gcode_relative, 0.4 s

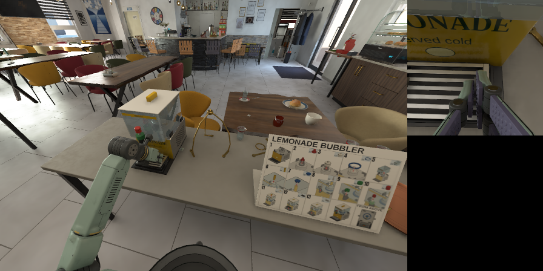R 735 133 65, 52 -24 -82, -36 -93 4, 2. Base. Camera 241 -14 578, 77 -13 -62, -16 -99 0

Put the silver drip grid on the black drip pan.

G91 G1 X-3.4 Y-1.6 Z-9.7 A1.6 B-3.3 C0.2 S0.0
